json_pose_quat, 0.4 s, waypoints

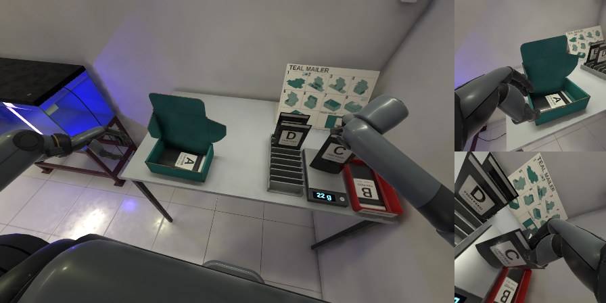R 612 -296 1007, 2 -34 -94, 100 5 0, 0, tips 17 41 123, 24 54 124, 6 52 124, -13 50 121. L 396 441 1003, 18 -49 -85, -98 -5 -18, 40, tips 17 -19 123, 26 -75 125, 6 -75 124, -15 -75 121. Base. Camera 124 17 1462, 59 14 -79, 23 -97 0
{"right": {"position": [0.612, -0.296, 1.007], "rotation": [0.125, 0.677, 0.715, -0.120], "gripper": 0.000, "thumb": [0.017, 0.041, 0.123], "index": [0.024, 0.054, 0.124], "middle": [0.006, 0.052, 0.124], "ring": [-0.013, 0.050, 0.121]}, "left": {"position": [0.396, 0.441, 1.003], "rotation": [0.113, 0.682, -0.680, 0.245], "gripper": 0.040, "thumb": [0.017, -0.019, 0.123], "index": [0.026, -0.075, 0.125], "middle": [0.006, -0.075, 0.124], "ring": [-0.015, -0.075, 0.121]}, "base": [0.000, 0.000, 0.000]}

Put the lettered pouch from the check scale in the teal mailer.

{"right": {"position": [0.565, -0.304, 1.043], "rotation": [0.183, 0.666, 0.722, -0.037], "thumb": [0.023, 0.075, 0.103], "index": [0.022, 0.031, 0.113], "middle": [0.006, 0.041, 0.118], "ring": [-0.013, 0.044, 0.118]}, "left": {"position": [0.395, 0.442, 1.003], "thumb": [0.017, -0.018, 0.123], "index": [0.026, -0.074, 0.125]}}
